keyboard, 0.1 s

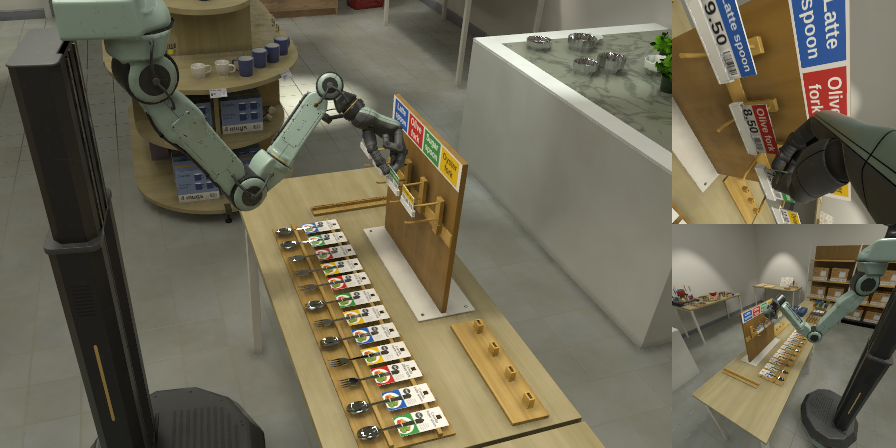R 157 829 1519, 23 75 -62, 93 3 37, 1, tips 19 47 149, 31 68 150, 9 66 150, -14 52 68. Base. Camera 1201, 1 55 83, 100 -2 0

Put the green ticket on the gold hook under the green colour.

> a1 r9 s1 z4 index 0 -2 0
